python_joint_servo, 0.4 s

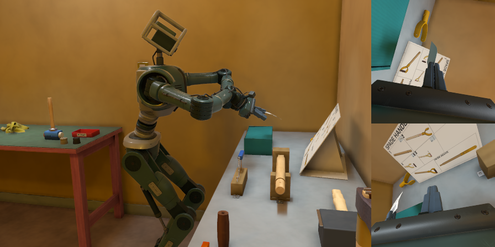R joints 74 44 -79 119 31 -70 -76, 548 -113 230, 79 17 -59, -17 -86 -48, 0. L joints 94 16 -112 107 19 -98 24, 561 73 230, 92 26 -30, 30 5 95, 0. Torso joints 356. Base. Camera 396 -1765 533, -13 97 -19, 99 13 -3
right.servo_j([1.286, 0.767, -1.377, 2.074, 0.537, -1.225, -1.324])
right.gripper.move(0.000)
left.servo_j([1.633, 0.283, -1.958, 1.865, 0.340, -1.710, 0.414])
left.gripper.move(0.000)
torso.move(0.356)
base.move(0.000, 0.000, 0.000)

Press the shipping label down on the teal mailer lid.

right.servo_j([1.285, 0.768, -1.377, 2.074, 0.537, -1.223, -1.324])
left.servo_j([1.632, 0.281, -1.958, 1.863, 0.341, -1.711, 0.414])
base.move(-0.009, 0.035, 0.070)
